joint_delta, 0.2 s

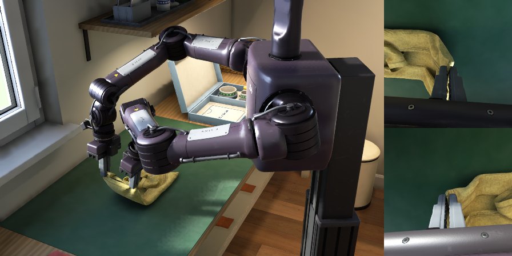R joints 95 35 -115 77 -64 8 -12, 578 -220 117, 7 5 -100, -55 -83 -8, 4. L joints 78 -6 -94 71 -71 -20 130, 478 -151 115, 20 -16 -97, 55 83 -2, 3. Torso joints 787. Base. Camera 301 1093 954, -1 -89 -46, -100 2 -2

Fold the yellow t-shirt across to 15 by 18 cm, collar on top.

R515559506550504498488496 L502485516504491504513497 B500500500
